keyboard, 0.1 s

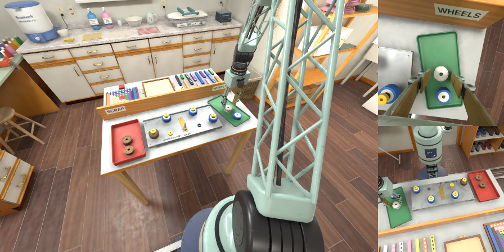R 279 666 771, 0 100 0, 94 0 33, 70. Camera 707, 0 76 65, 100 0 0

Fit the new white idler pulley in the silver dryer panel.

> f8
